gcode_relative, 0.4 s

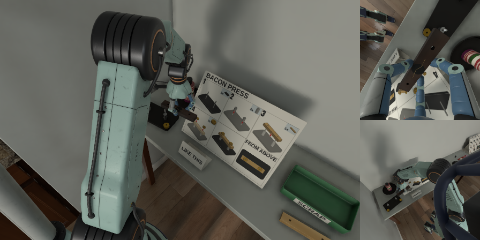R 483 82 167, 0 0 -100, 99 -15 1, 40, tips 0 -24 148, 25 16 148, -25 16 147. Base. Camera -71 -189 811, 59 29 -76, 43 -90 -1

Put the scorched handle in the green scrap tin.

G91 G1 X-34.4 Y-90.0 Z8.5 A0.4 B-0.2 C-1.2 S25.2
